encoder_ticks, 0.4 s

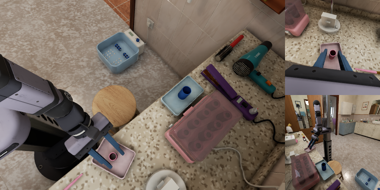R joints -69 34 133 78 -37 160, 347 296 42, 66 7 -75, 11 -99 1, 46. Torso joints 832. Camera 371 328 637, -22 30 -93, 65 75 9
1263,2434,3562,2934,1626,3870,46,832

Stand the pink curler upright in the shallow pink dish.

1239,2395,3582,2984,1623,3837,58,832
